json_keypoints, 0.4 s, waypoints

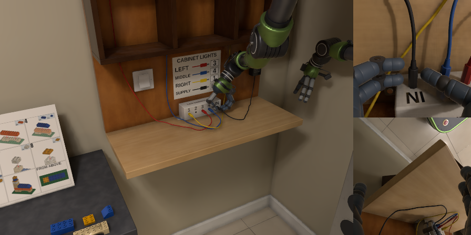R 430 -188 80, 4 35 -94, -83 53 16, 126, tips 0 -75 146, 12 74 147, -12 74 147. L 559 150 23, -1 12 -99, 3 99 12, 20, tips 0 19 130, 12 -18 131, -12 -18 131. Base. Camera -464 767 590, 83 -33 -45, -39 -92 -4
{"right": {"points": [424.9, -229.7, 192.5, 491.2, -226.1, 68.7, 369.3, -148.9, 91.8], "thumb": [0.0, -74.9, 145.6], "index": [11.5, 73.6, 146.7], "middle": [-11.5, 73.6, 146.7]}, "left": {"points": [560.5, 135.1, 141.7, 559.4, 169.5, 25.0, 558.1, 130.0, 20.2], "thumb": [0.0, 19.2, 129.7], "index": [11.5, -17.7, 130.7], "middle": [-11.5, -17.8, 130.9]}, "base": [0.0, 0.0, 0.000]}

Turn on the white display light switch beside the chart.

{"right": {"points": [424.9, -229.9, 192.5, 491.2, -226.3, 68.7, 369.3, -149.1, 91.8]}, "left": {"points": [546.8, 136.5, 150.9, 554.5, 169.9, 34.0, 553.8, 128.0, 29.6], "thumb": [0.0, 20.2, 129.9], "index": [11.5, -19.5, 130.9], "middle": [-11.5, -19.4, 131.2]}, "base": [0.0, -0.5, 0.000]}
